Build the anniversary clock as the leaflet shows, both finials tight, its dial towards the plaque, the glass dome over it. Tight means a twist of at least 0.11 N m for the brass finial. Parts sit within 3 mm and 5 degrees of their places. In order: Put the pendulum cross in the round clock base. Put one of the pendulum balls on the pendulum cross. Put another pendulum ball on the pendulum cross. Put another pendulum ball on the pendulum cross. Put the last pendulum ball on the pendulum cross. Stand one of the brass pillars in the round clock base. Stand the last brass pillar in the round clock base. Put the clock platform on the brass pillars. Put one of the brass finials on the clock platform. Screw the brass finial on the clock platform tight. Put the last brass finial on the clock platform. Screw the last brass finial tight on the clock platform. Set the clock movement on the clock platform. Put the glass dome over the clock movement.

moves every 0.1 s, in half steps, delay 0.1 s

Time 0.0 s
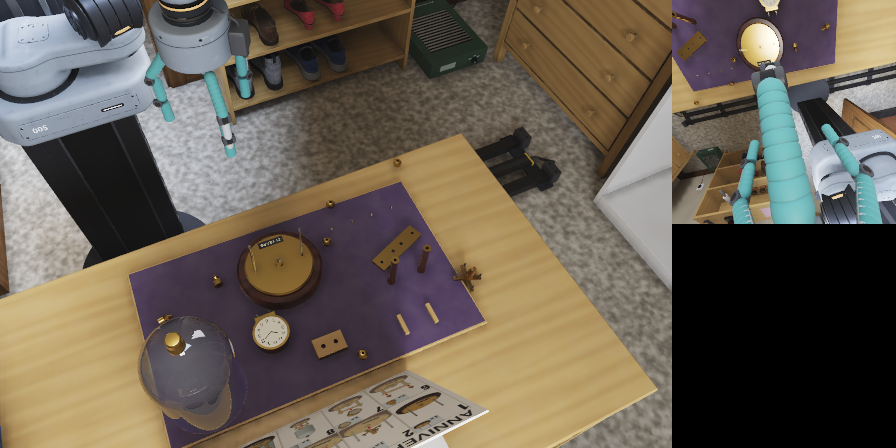C557 R454661400501600499444500417128e412583443

hold
B500502500
B500509500
B500518500
B500527500
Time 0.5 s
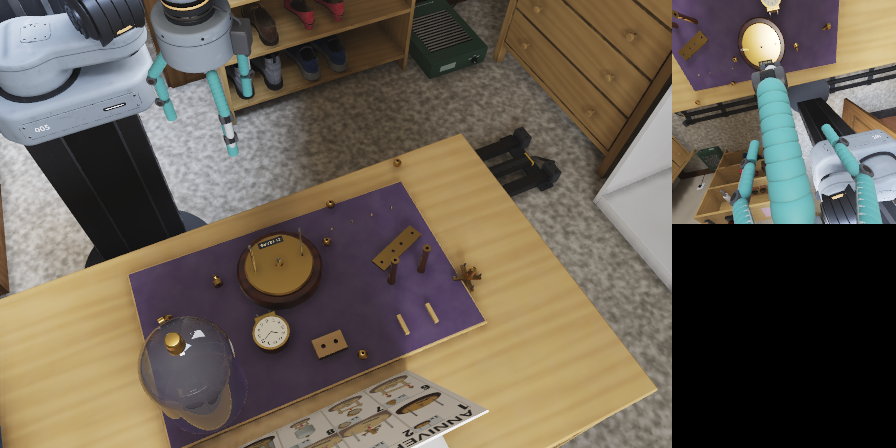C557 R456660401501600499444500417128e416583445

B500535500
B500542500
B500549500
B500555500
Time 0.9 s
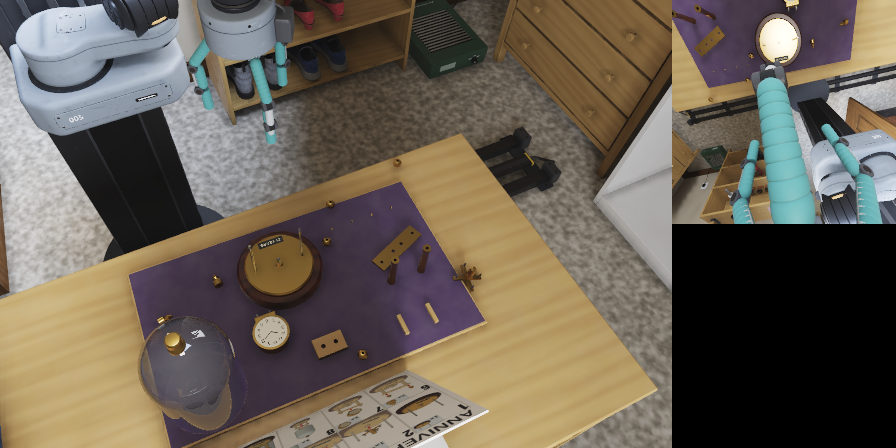C557 R476661410501600499444500417128e432583453

B500559500
B500563500
B500566499
B500568499
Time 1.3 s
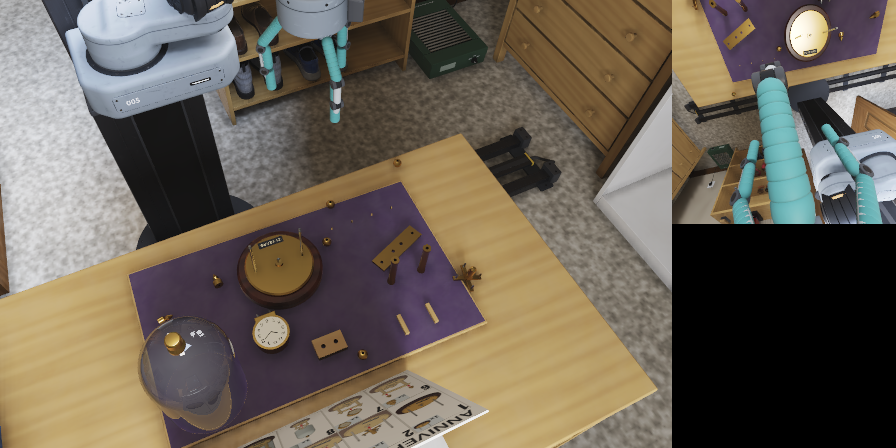C557 R498661421501600499444500417128e457583464

B500569500
B500567500
B500566500
B499563500
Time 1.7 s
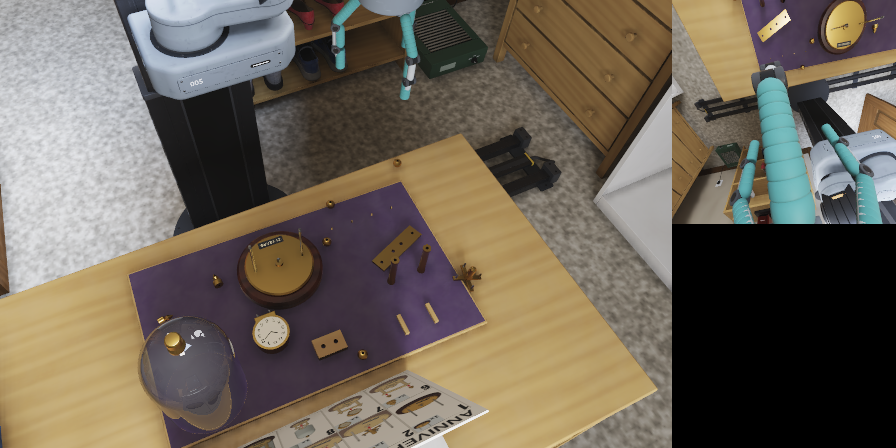C557 R526661434501600499444500417128e485583477

B499559500
B500553500
B500547500
B500541500
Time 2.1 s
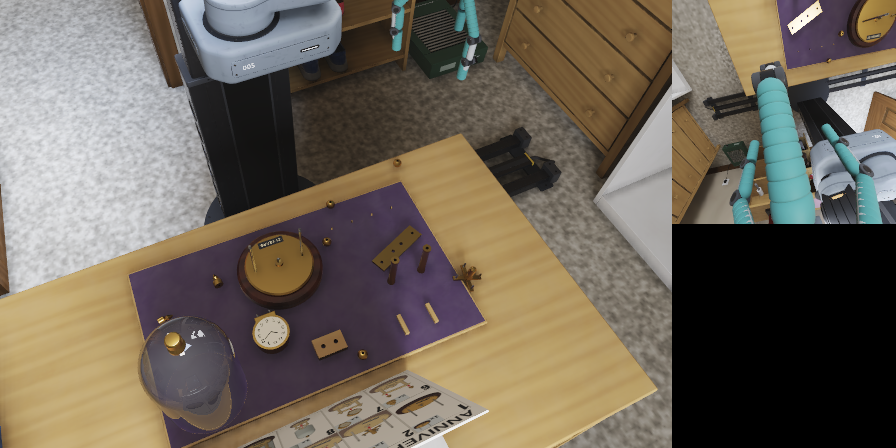C557 R548661444501600499444499417128e507583487

B500534500
B500525500
B500516500
B500508500
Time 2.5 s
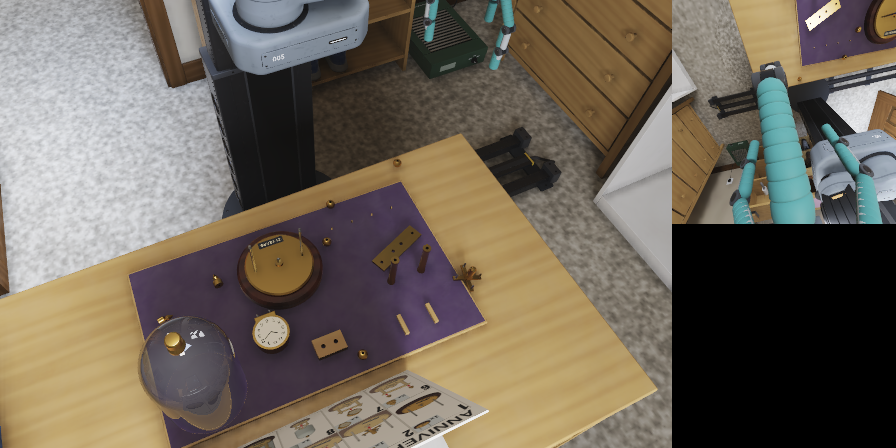C557 R559661449501600499444499417128e517583492

hold
hold
hold
hold
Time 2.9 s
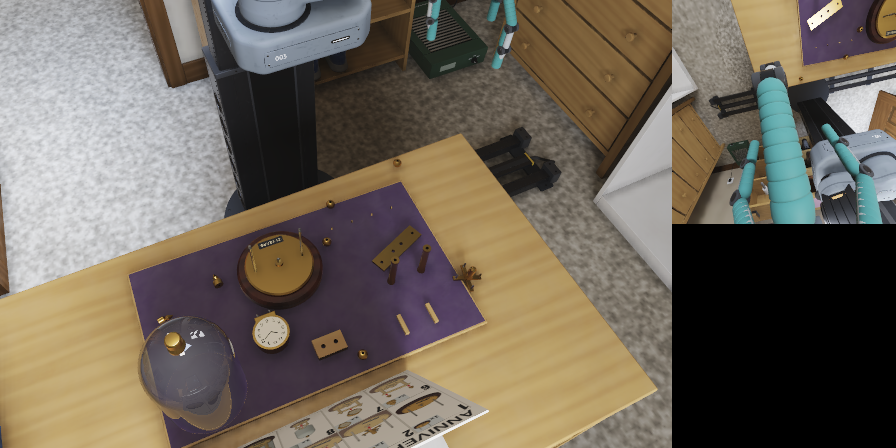C557 R559661449501600499444500417128e518583492

hold
R500502500
R500512500e500512500
R500528500e500528500
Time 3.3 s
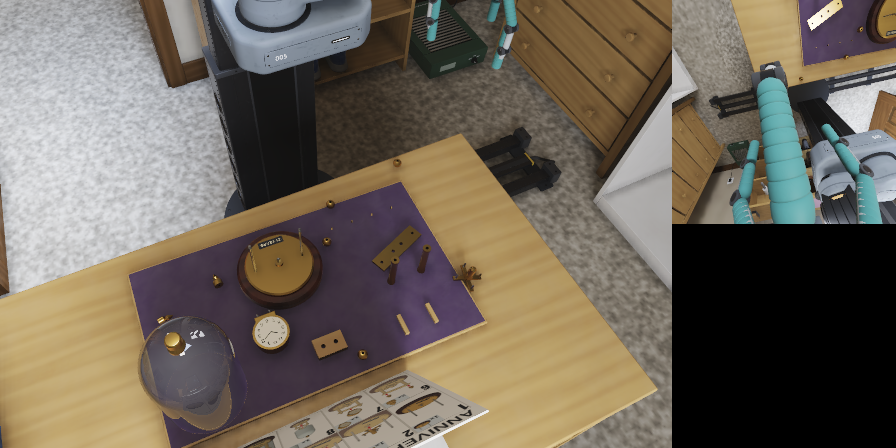C557 R559663449501600499444500417128e518584492

R500542500e500540500
R500550500e500542500
R500550500e500542500
R500542500e500542500
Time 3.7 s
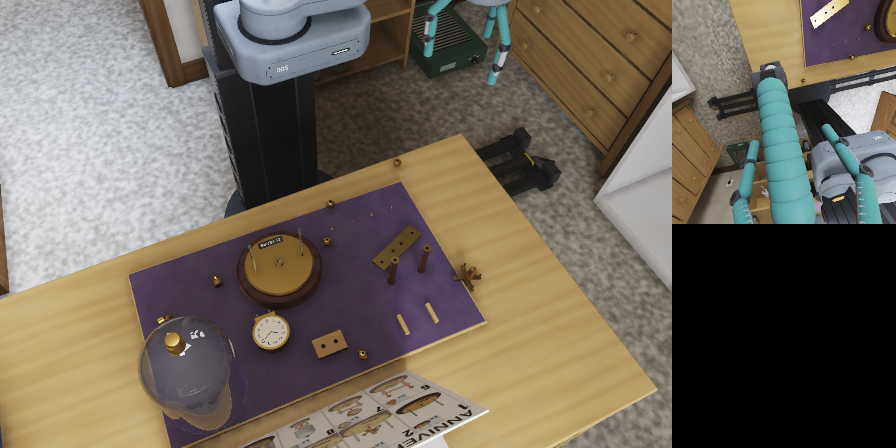C557 R559672449501600499444500417128e518593492

R501540502e500542500
R500540500e500542500
R500532500e500542500
R500514500e498528501
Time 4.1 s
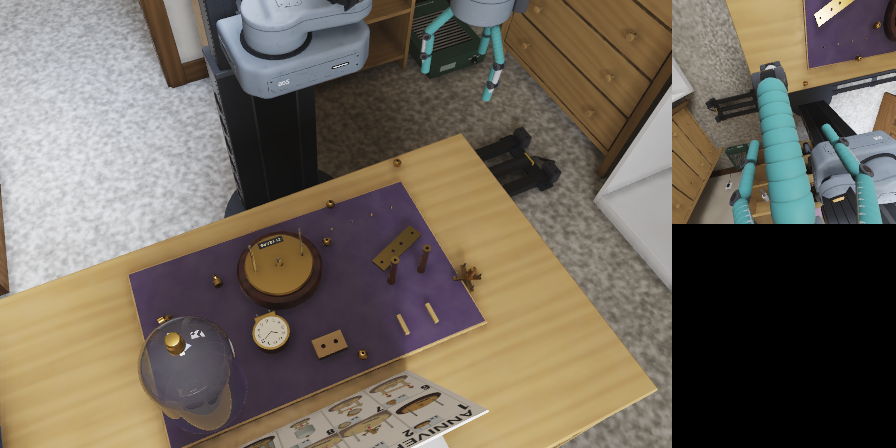C557 R559681449501600499444500417128e518602493

hold
hold
hold
hold
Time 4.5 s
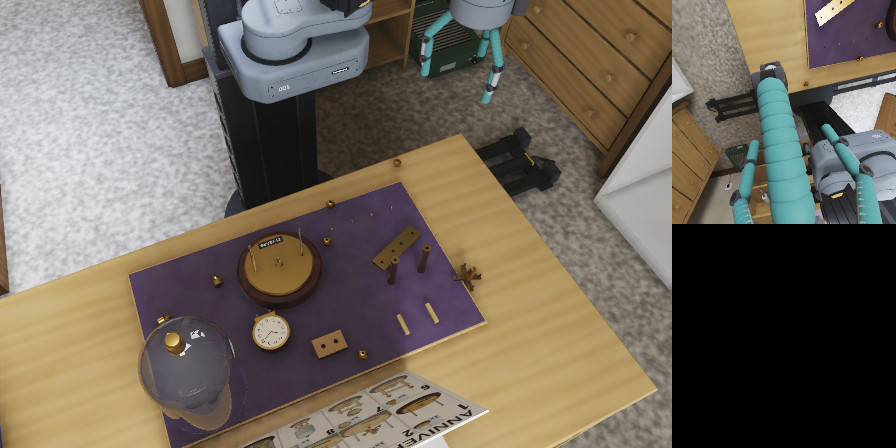C557 R559681449501600499444500417128e518603493

R502512483499500503460
R504526463499500503460
R511540438499500505460
R512550421497500506460
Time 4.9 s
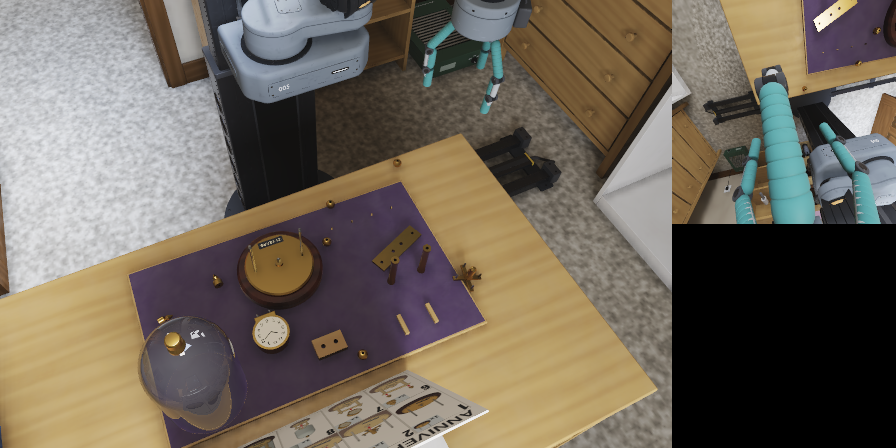C557 R560686441498600498444498417113e522605486

R511554415497500506460
R511554415497500506460
R512554412496500505460
R512554412496500505460
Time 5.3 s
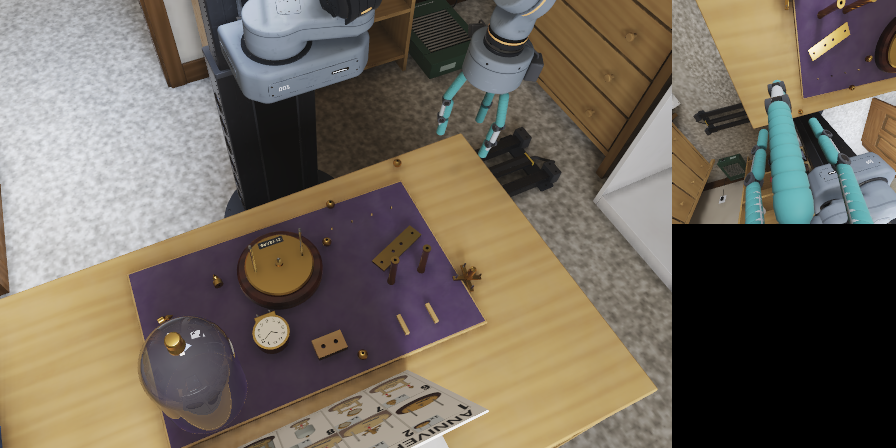C557 R562698422492600497444493417077e531613469

R512554412496500505460
R513556414496500505466
R513556414494500506500
R512554412494500506500
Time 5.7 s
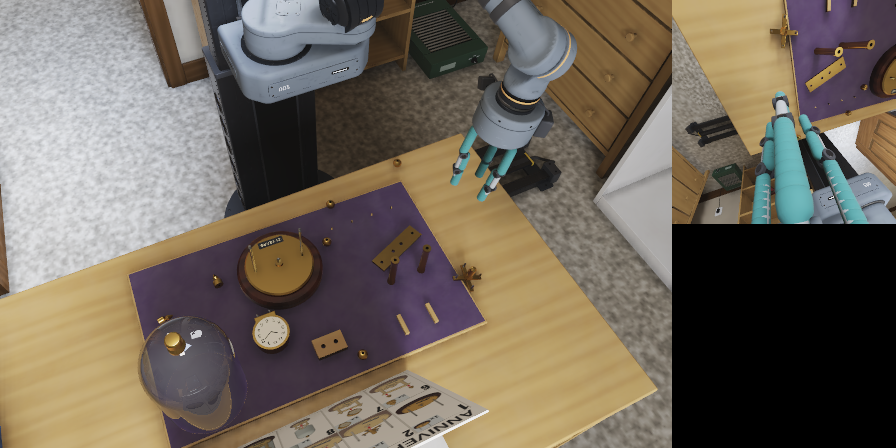C557 R565710403486599495445488418040e539624452

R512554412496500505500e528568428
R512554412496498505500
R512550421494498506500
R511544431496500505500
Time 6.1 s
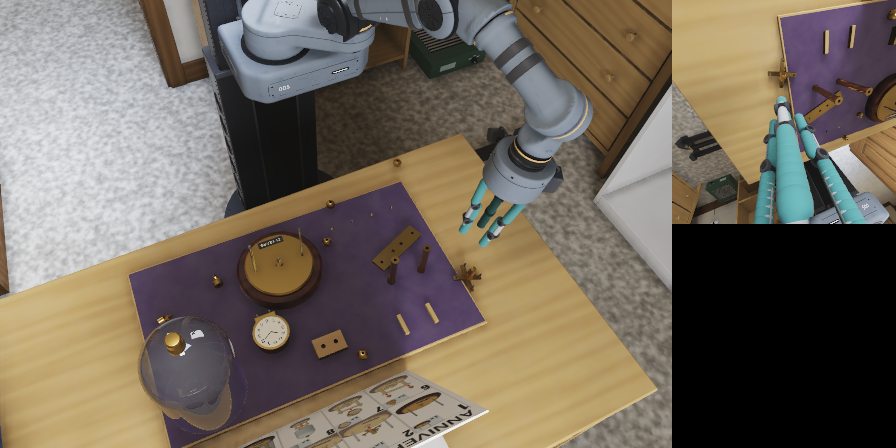C557 R567722385481598493446483418034e545639436

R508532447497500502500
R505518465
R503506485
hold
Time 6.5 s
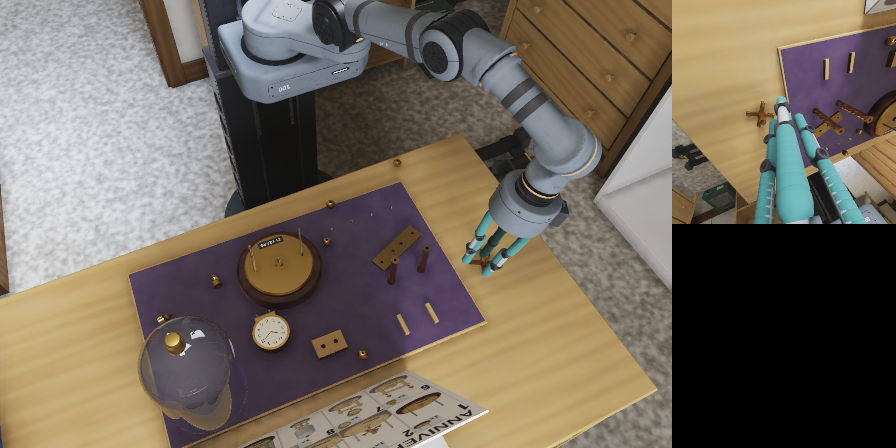C557 R568727377479597492446482418034e546647428

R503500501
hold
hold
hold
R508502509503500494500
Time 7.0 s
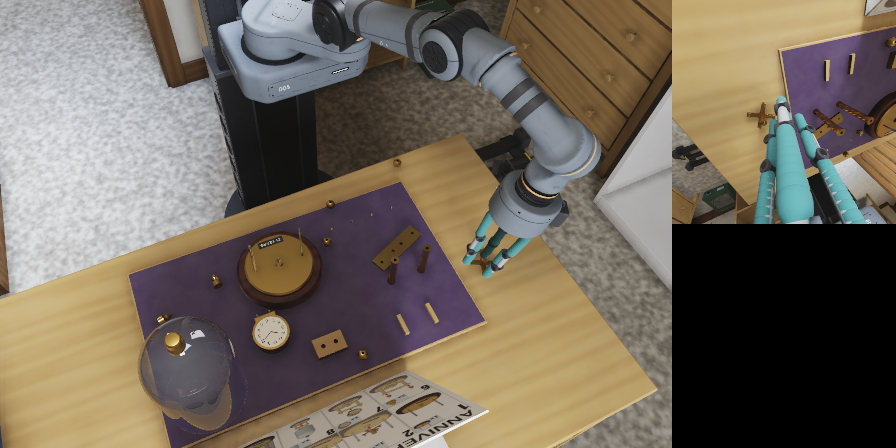C557 R568727377480598491446482418034e546647428

R515504522505500485500
R520504530509500479500
R523502535509500476500
R520502527509500479500
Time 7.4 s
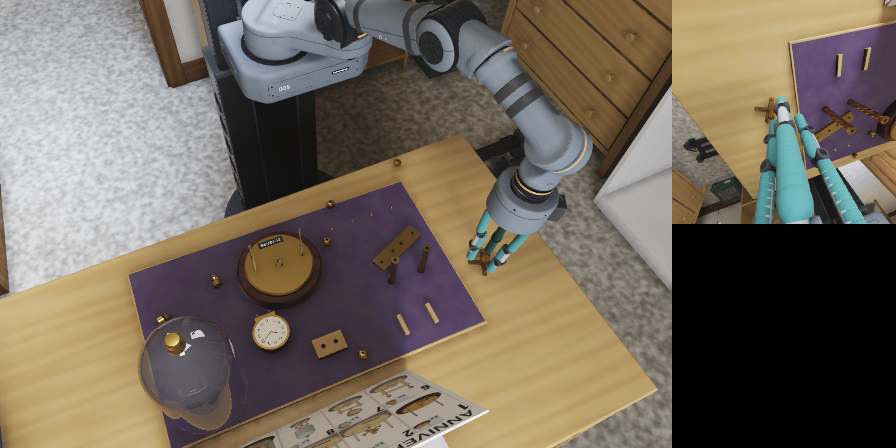C557 R572728382492600496445492417034e543642432

R514502520506500487500
R508502509503500494500
hold
R500500500
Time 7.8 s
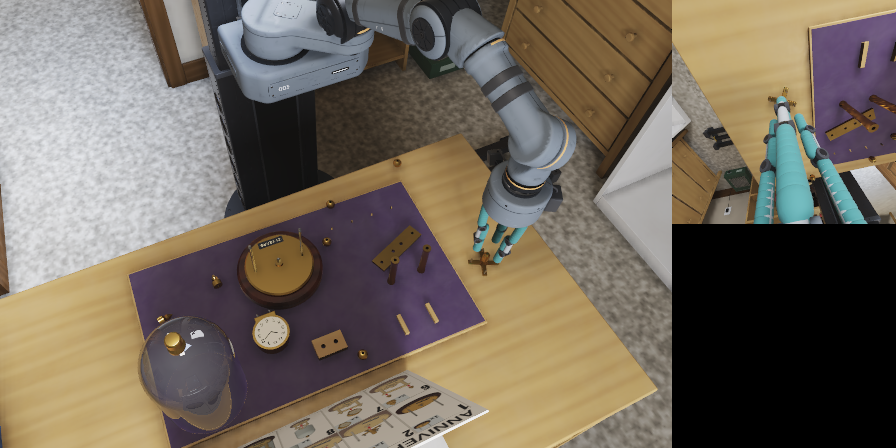C557 R574728386500600500444500417034e541640433

hold
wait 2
R498508501
R497518499500502500500
R499524498
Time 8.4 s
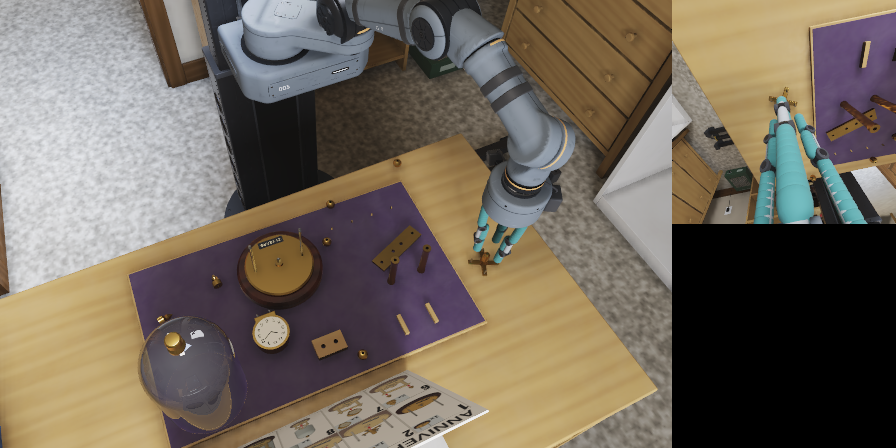C557 R574729386500600500444500417034e541641433

R499528498
R500528500
R500524500e502518503
R500518500
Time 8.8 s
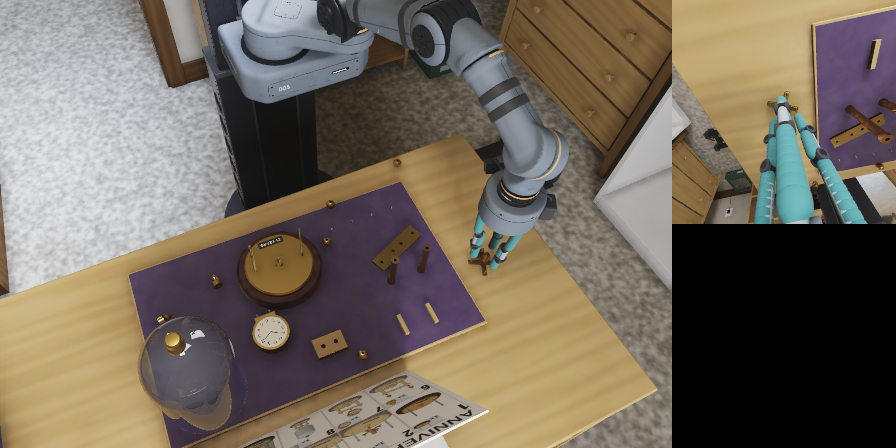C557 R574735385500600500443500417034e542645432

R500512500
R500508500
hold
hold
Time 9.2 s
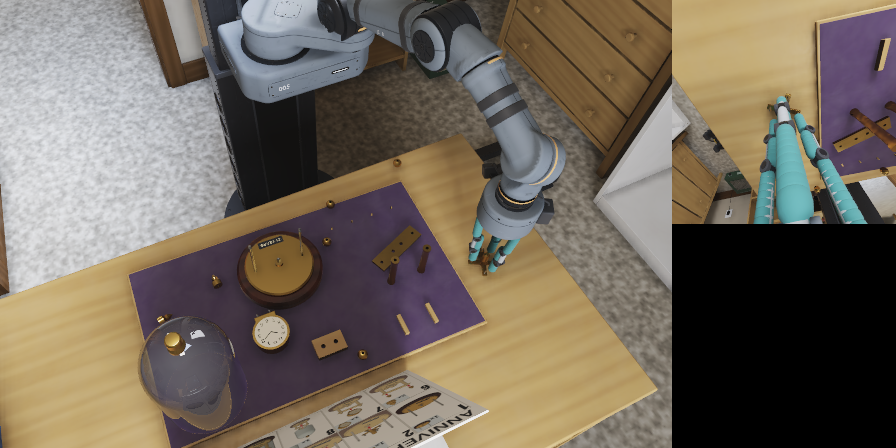C557 R574737385500600500443500418034e542646432

R500502500502500499466
hold
hold
hold
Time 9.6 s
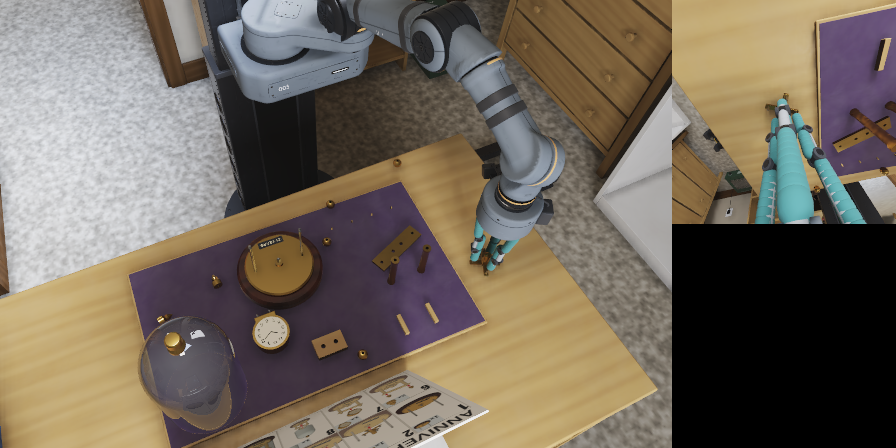C557 R574738385501600500443501418017e542646432

hold
hold
hold
hold
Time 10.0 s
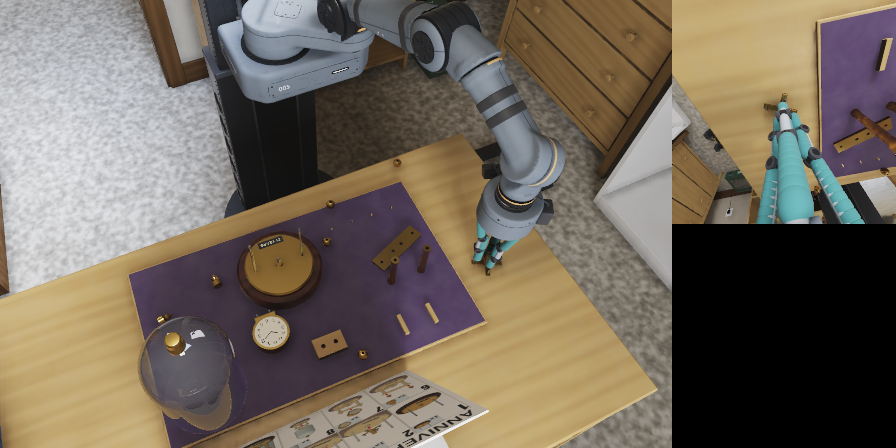C557 R574738385501600500443501418015e542646432

R499488498
R499468498500502500500
R496440500500504500500
R489414502500506500500
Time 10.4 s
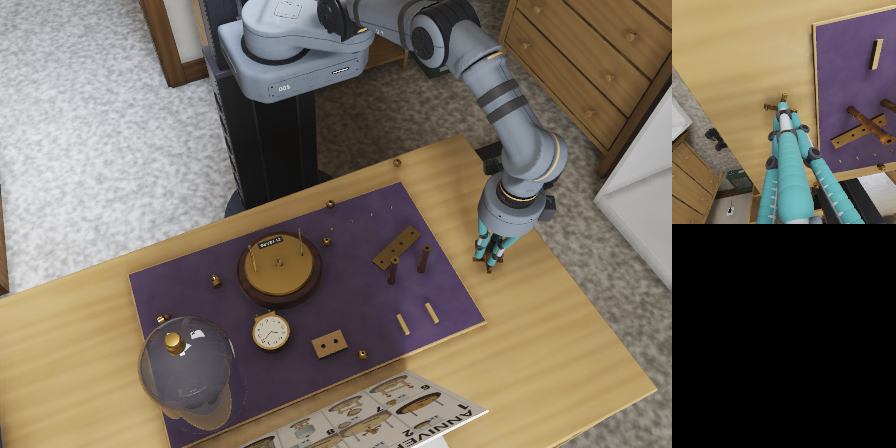C557 R574731385501600500442501418015e541642433

R468412500501508502500
R437428495501508502500
R412448491501508502500
R399464494501508502500
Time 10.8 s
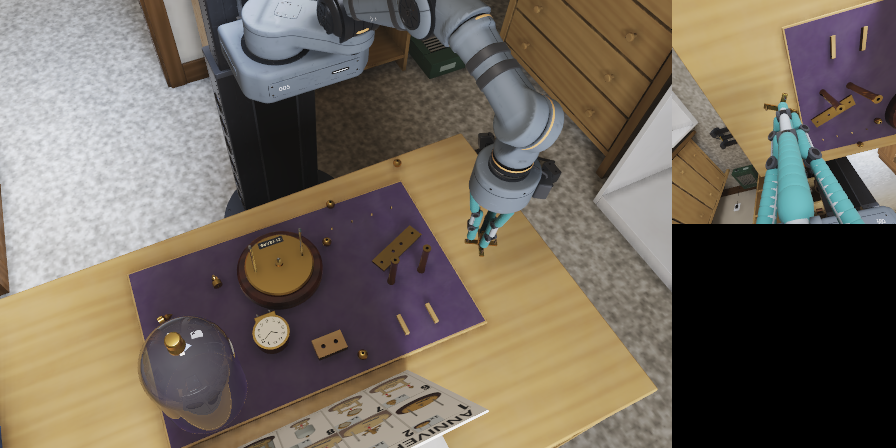C557 R558713384501600499437500422015e533630436

R393474495501508502500e446468510
R395478494503508501500
R394480492503508501500
R391480491501508502500
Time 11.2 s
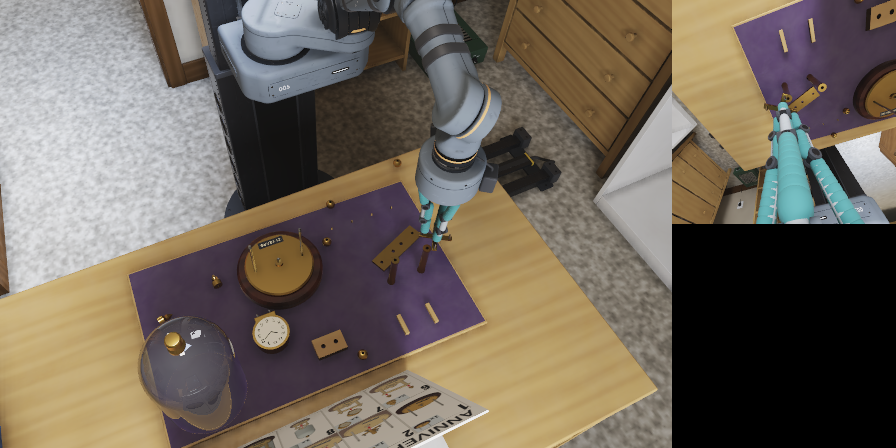C557 R535708382501600500432501426015e520622438

R391480491501508502500
R395480494501506502500
R394480492502506503500
R394480492501508502500
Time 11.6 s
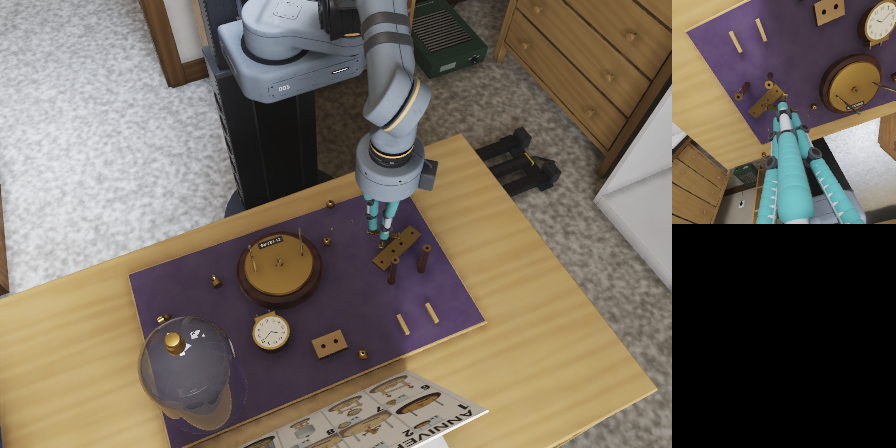C557 R511704381500600500429500430015e509617439

R394480492501508502500
R394478492501508502500e454496492
R397482493501508502500
R397490493500508500500
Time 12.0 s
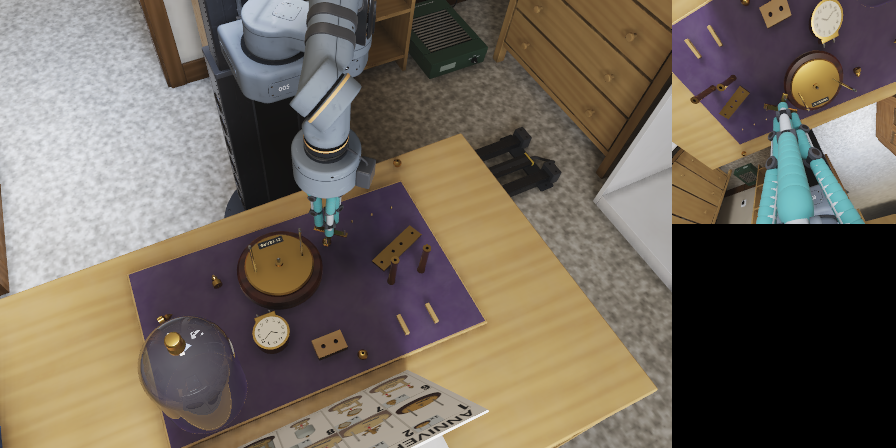C557 R491700380500600500425500434015e498615437

R404514493500508500500
R423550494501510502500
R453576495501510502500
R483584498499508503500
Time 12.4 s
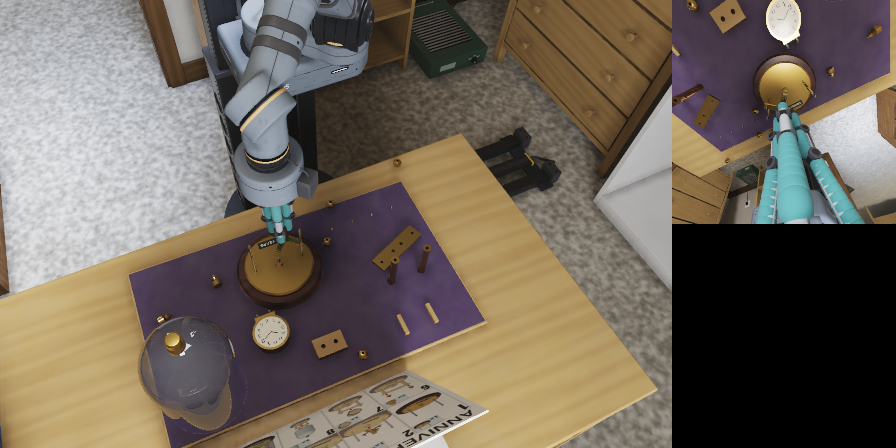C557 R474709378501600501420501439015e489618432

R498572501498504501500
R503548501498502501500
R502528499498502501500
hold
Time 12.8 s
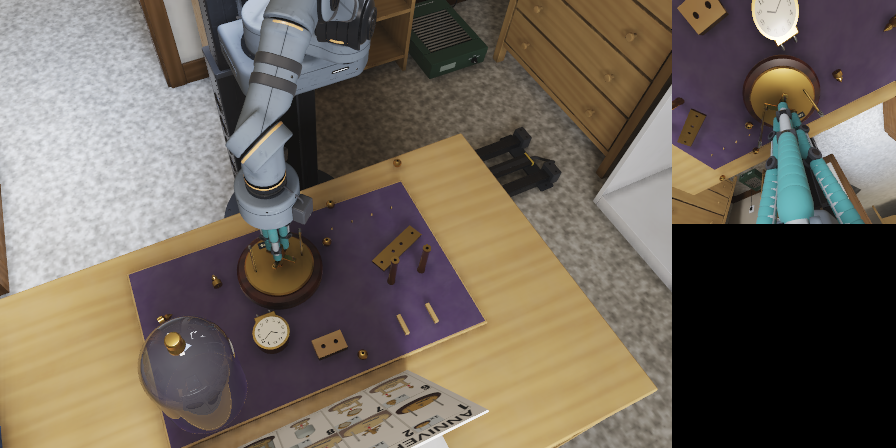C557 R473721378500600500419500442015e488623430

hold
R501498502
hold
hold
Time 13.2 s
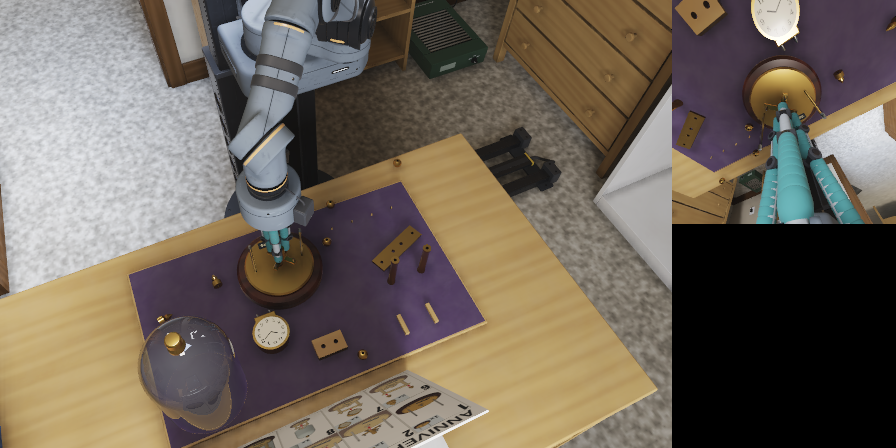C557 R473721378500600500419500442015e488623430

R492498502499500498500
R487496505
hold
R497500502
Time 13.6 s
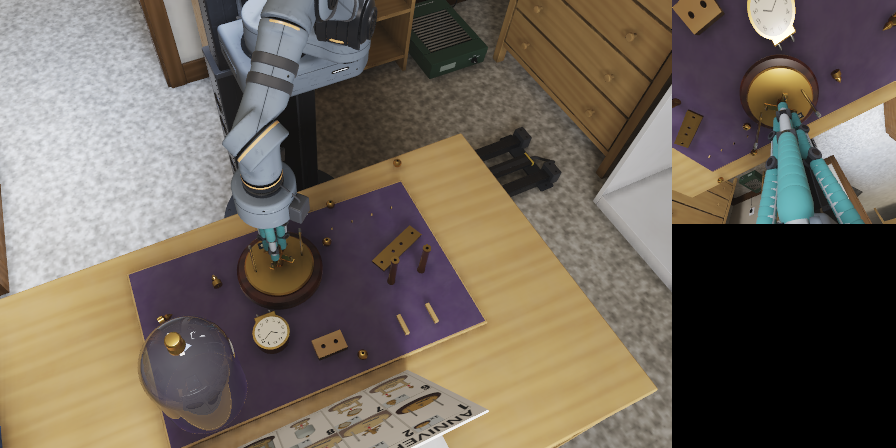C557 R472721379500600499419500442015e487622431

R500500500
hold
hold
hold
R500504500
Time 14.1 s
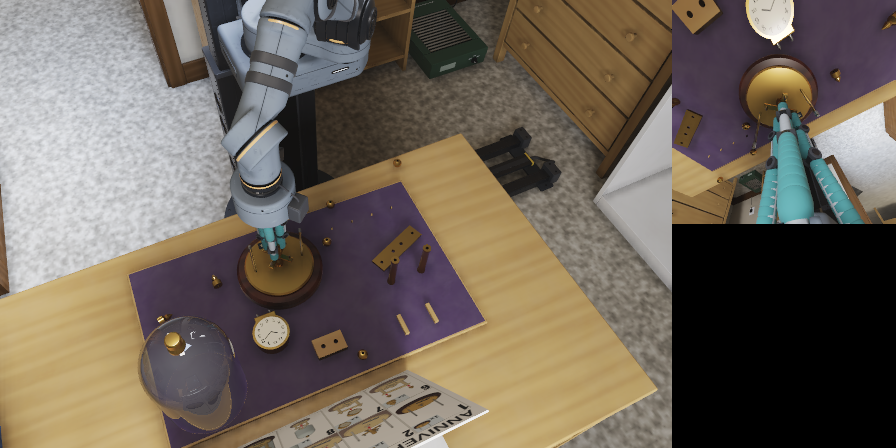C557 R472721379500600500419500442015e487622431

R499506498500498500500
hold
R502502499
R502504499
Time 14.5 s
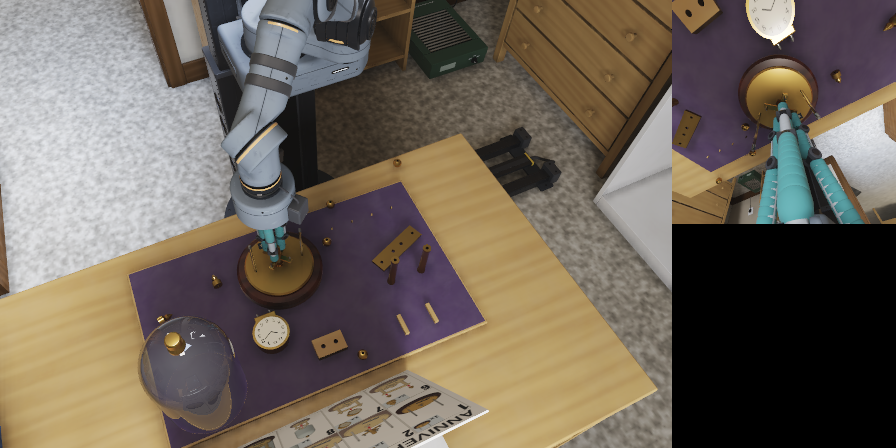C557 R471722379500600500419500441015e487623430

R500508500
R500508500
R500510500
R500512500e501510502
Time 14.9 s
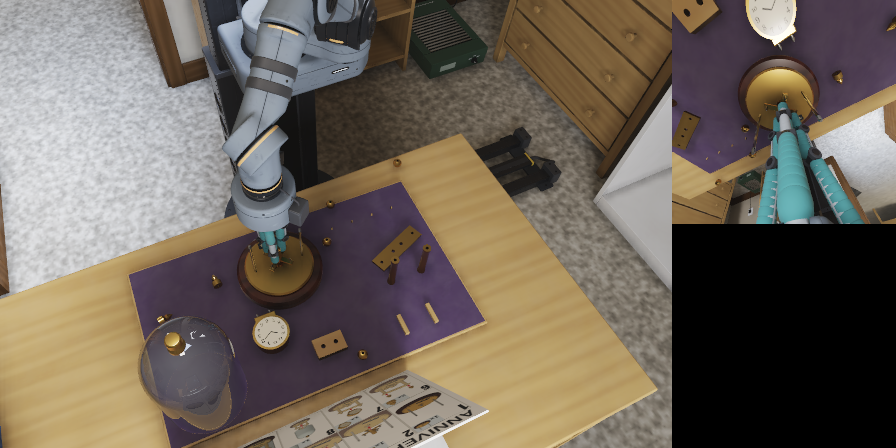C557 R472724379500600500419500441015e487623430

R500512500e501510502
R500510500e500506500
R500508500e500504496
Re499504498
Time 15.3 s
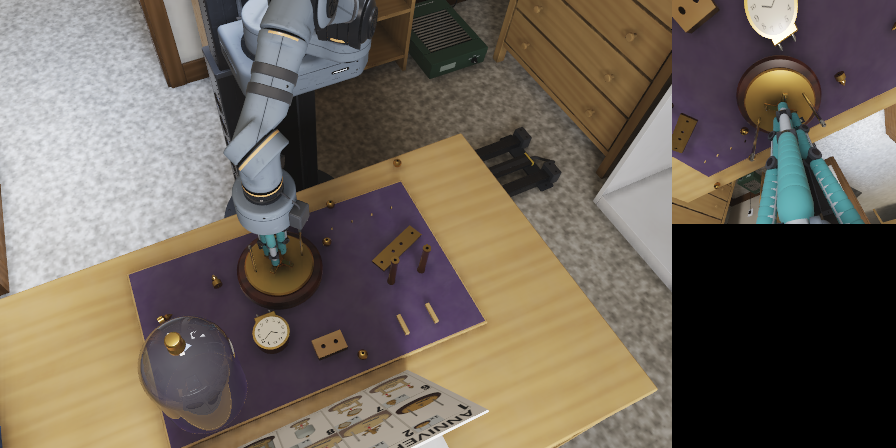C557 R472726379500600500419500441015e487625429

hold
hold
R500500500
R500502500500500500516
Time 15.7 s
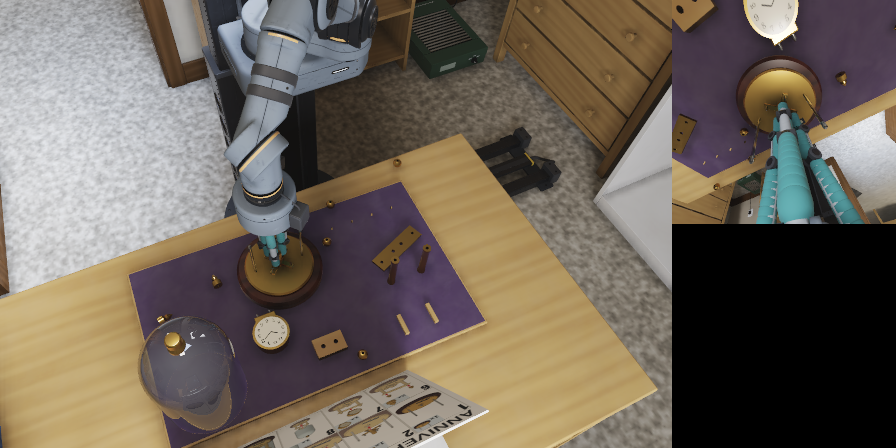C557 R472726379500600500419500441015e487625429

hold
R500500500
hold
hold
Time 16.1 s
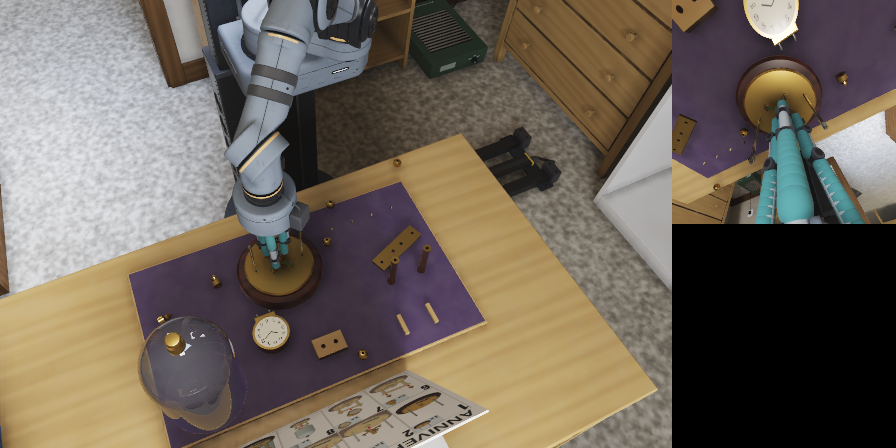C557 R472726379500600500419500441029e487625429

hold
R498498501
R498482501
R497462499
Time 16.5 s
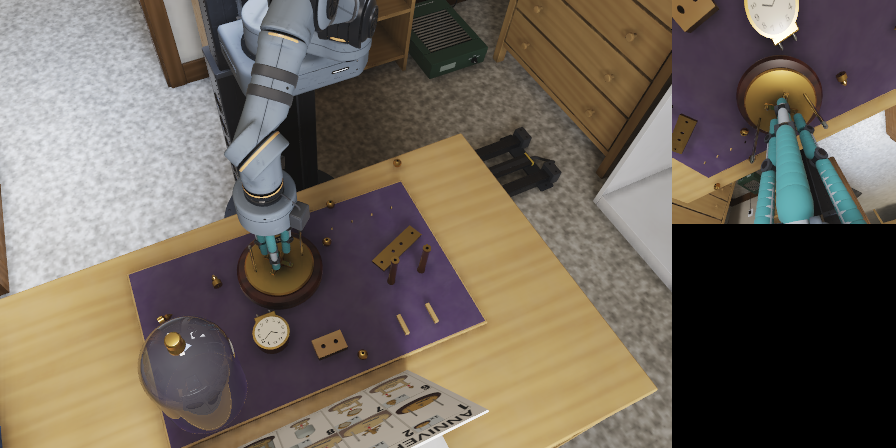C557 R472726379500600500419500441031e487625430

R500436500
R505418501
R521416513
R540428525
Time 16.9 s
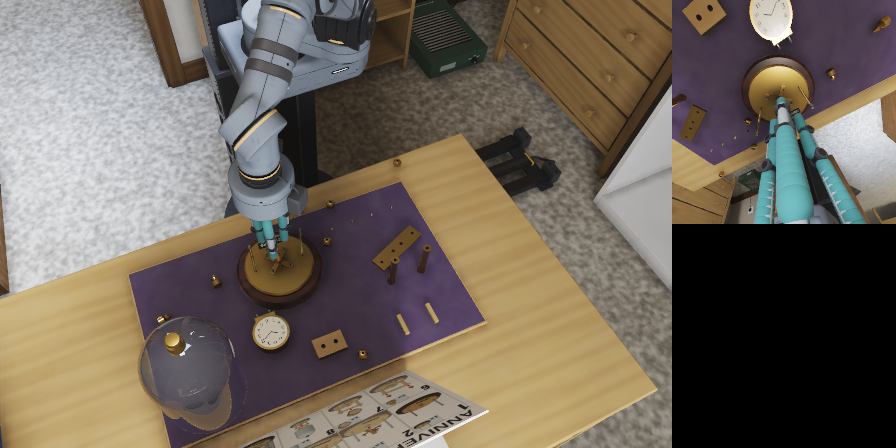C557 R473708380500600499419500441031e489617435

R561458538
R575488547
R575516549
R567538544
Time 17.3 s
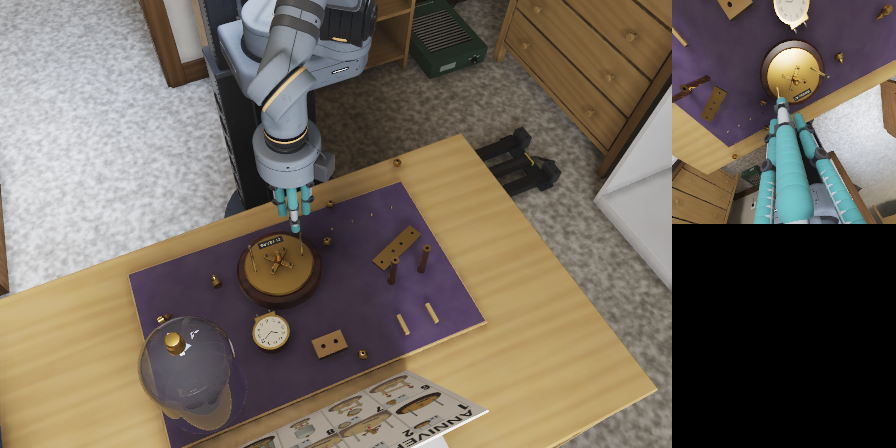C557 R486704388500600499419500441031e498612445

R548562530
R532580519e513528495
R514580508
R504574502
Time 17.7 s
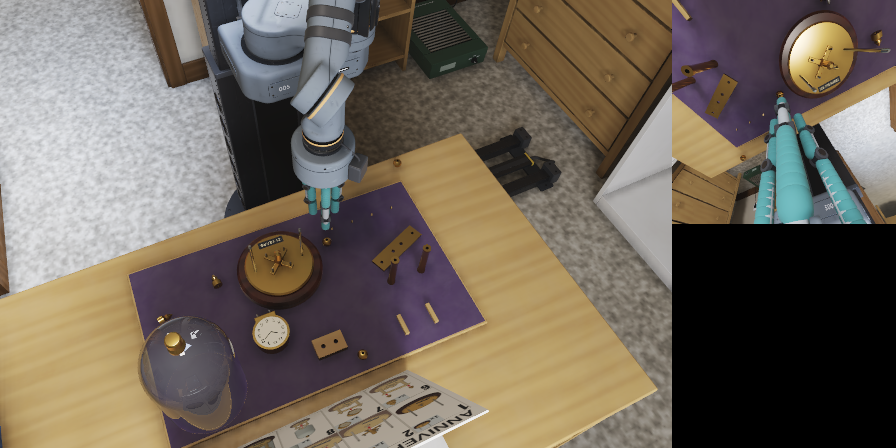C557 R496721394500600500419500441031e501617445

R499552498
R500534500
R501514502
hold
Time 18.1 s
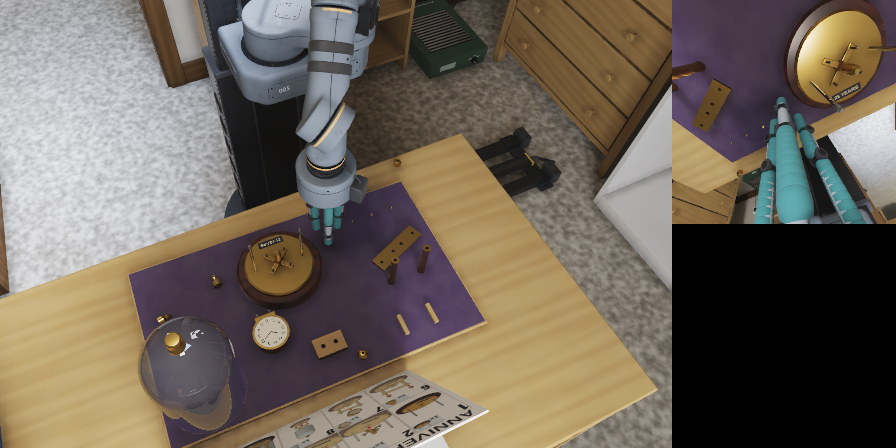C557 R496729394500600500419500441031e501621442

hold
R499500498
hold
hold
hold
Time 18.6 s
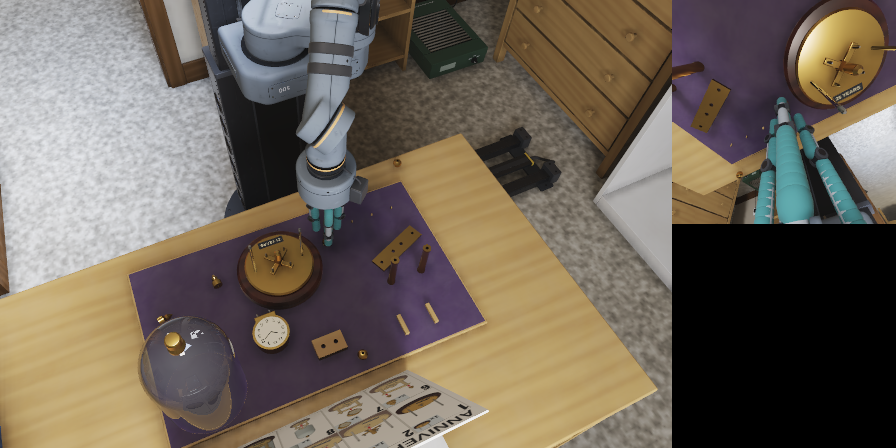C557 R496729394500600500419500441031e501621442

R500508500
R499518498
R499526498
R497530499
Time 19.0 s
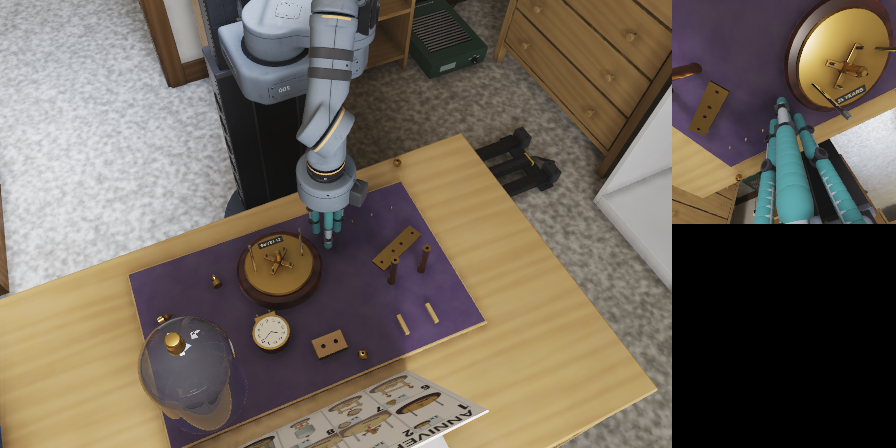C557 R496732394500600500419500441031e500622440

R499530498
R500526500
R500520500
R500514500
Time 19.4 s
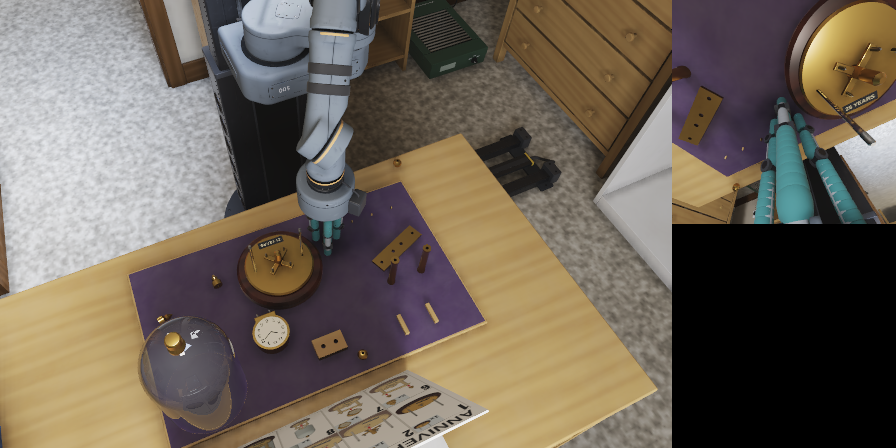C557 R495738393500600500419500441031e500625438

hold
R500502500
hold
hold
R500500500501500502469
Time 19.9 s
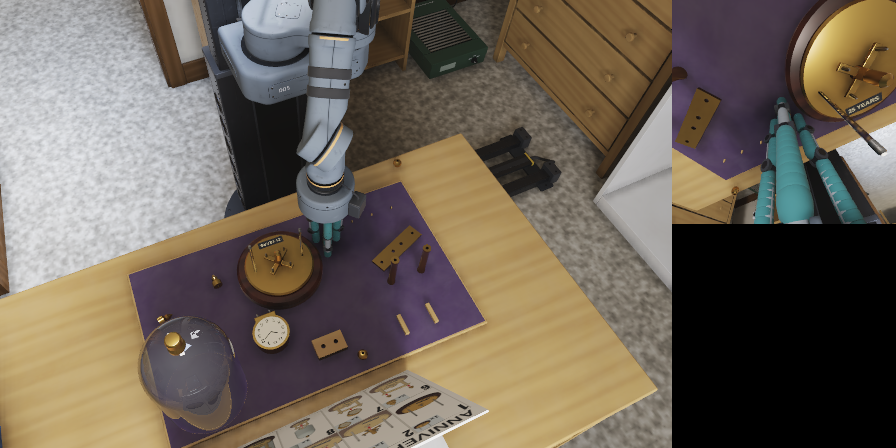C557 R495739393500600500419500441031e500626438

hold
hold
hold
hold
